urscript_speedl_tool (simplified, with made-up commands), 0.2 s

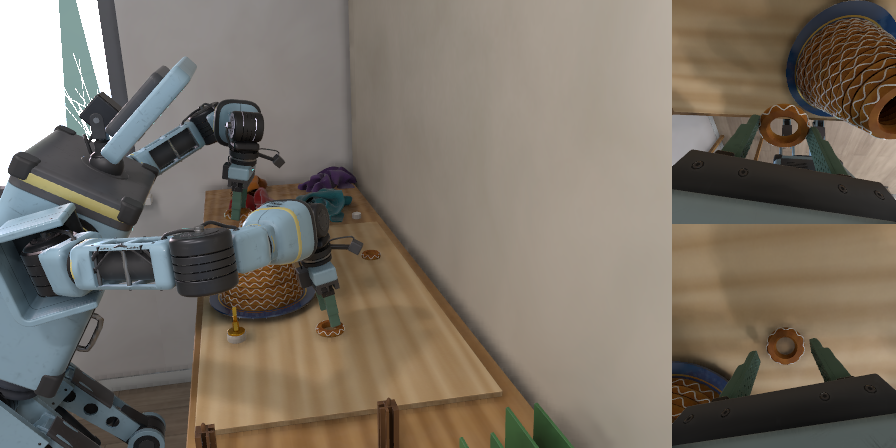R -35 597 1181, 17 98 5, 28 0 -96, 70. L -255 456 1463, -17 98 1, -3 0 -100, 66. Base. Camera 652, -1 32 95, 100 4 0

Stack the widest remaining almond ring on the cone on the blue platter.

right: speedl(in_tool([0.000, 0.000, 0.000, 0.00, 0.00, 0.00]), a=5)
right: rq_move(93)
left: speedl(in_tool([0.060, 0.155, -0.169, -0.01, 0.00, -0.05]), a=5)
left: rq_move(112)
set_base([0.000, 0.000, 0.00])
